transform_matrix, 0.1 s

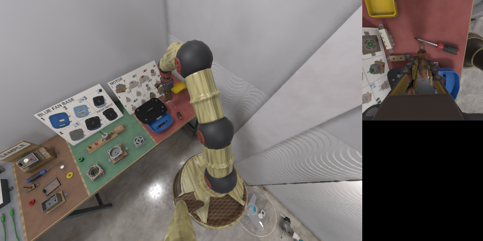R 681 57 960, -1 0 -100, -93 -37 1, 21. Camera 42 171 1704, 47 -16 -87, -32 -95 0
matrix: 0.368 -0.930 -0.010 0.681 -0.930 -0.368 0.005 0.057 -0.008 0.008 -1.000 0.960; gripper: 0.021

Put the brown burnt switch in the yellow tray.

matrix: 0.368 -0.930 0.001 0.734 -0.930 -0.368 0.000 0.019 0.000 -0.001 -1.000 0.955; gripper: 0.000
